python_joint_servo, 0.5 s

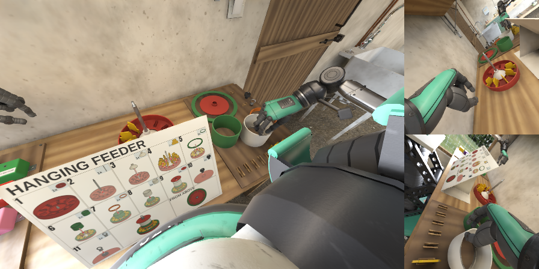R joints 112 131 -112 122 118 -78 -78, 228 -404 139, 5 10 -99, 38 92 11, 17, tips 15 31 125, 24 62 126, 6 62 126, -10 40 66, -22 39 59. L joints 79 53 -68 69 131 -75 -72, 558 230 240, 6 -34 -94, -16 93 -34, 5, tips 15 -33 125, 16 -61 126, 6 -44 75, -10 -40 66, -22 -39 60. Torso joints 321. Base. Head -31 50. Camera 88 -40 519, 50 -33 -80, -52 -85 3
right.servo_j([1.948, 2.279, -1.952, 2.133, 2.055, -1.368, -1.362])
right.gripper.move(0.017)
right.move_thumb(0.015, 0.031, 0.125)
right.move_index(0.024, 0.062, 0.126)
right.move_middle(0.006, 0.062, 0.126)
right.move_ring(-0.010, 0.040, 0.066)
right.move_little(-0.022, 0.039, 0.059)
left.servo_j([1.381, 0.933, -1.190, 1.197, 2.295, -1.304, -1.249])
left.gripper.move(0.005)
left.move_thumb(0.015, -0.033, 0.125)
left.move_index(0.016, -0.061, 0.126)
left.move_middle(0.006, -0.044, 0.075)
left.move_ring(-0.010, -0.040, 0.066)
left.move_little(-0.022, -0.039, 0.060)
torso.move(0.321)
base.move(0.000, 0.000, 0.000)
head.move(-0.549, 0.878)

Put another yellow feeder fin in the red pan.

right.servo_j([1.910, 2.272, -1.991, 1.914, 2.056, -1.635, -1.818])
right.move_thumb(0.015, 0.030, 0.124)
right.move_index(0.024, 0.063, 0.125)
right.move_middle(0.006, 0.063, 0.126)
right.move_ring(-0.010, 0.040, 0.065)
right.move_little(-0.021, 0.039, 0.059)
left.servo_j([1.381, 0.933, -1.190, 1.196, 2.295, -1.305, -1.249])
left.gripper.move(0.004)
left.move_thumb(0.015, -0.033, 0.124)
left.move_index(0.015, -0.062, 0.126)
left.move_middle(0.006, -0.044, 0.074)
left.move_little(-0.021, -0.039, 0.060)
